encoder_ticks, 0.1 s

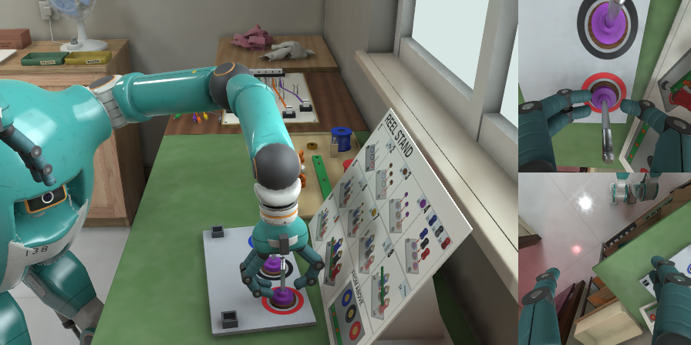R joints 163 85 -83 111 132 -111 -23, 379 -223 280, 0 0 -100, 0 100 0, 126, tips 0 -75 146, 12 74 147, -12 74 147. L joints 135 41 -99 63 -70 81 89, 647 70 31, 5 1 -100, 75 66 4, 36, tips 0 28 129, 12 -24 131, -12 -25 131. Torso joints 292. Base. Camera 1009 -551 628, -49 74 -46, 84 54 -2
3901,3019,1104,3313,3547,788,1791,126,0,-75,146,12,74,147,-12,74,147,3589,2515,925,2768,1248,2964,3063,36,0,28,129,12,-24,131,-12,-25,131,292,0,0,2048

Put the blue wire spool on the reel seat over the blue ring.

3901,3019,1104,3313,3547,787,1791,126,0,-75,146,12,74,147,-12,74,147,3618,2517,938,2748,1262,3005,3051,59,0,39,138,12,-40,142,-12,-41,142,292,0,0,2048
